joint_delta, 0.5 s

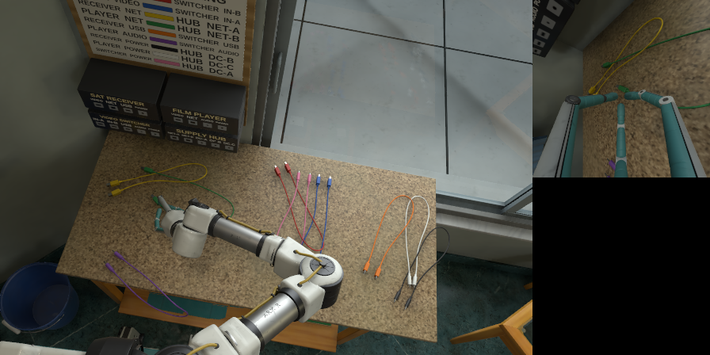R joints 63 48 -93 114 -150 41 49, 530 -19 77, 56 45 -70, -54 -44 -72, 15, tips 0 -14 199, 12 7 199, -12 7 199. Torso joints 449. Base. Camera 14 -292 1419, 45 -3 -89, 11 -99 8

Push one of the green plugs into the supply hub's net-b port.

R497497495492491491506502t500500500i501501500m499501500 B500500500
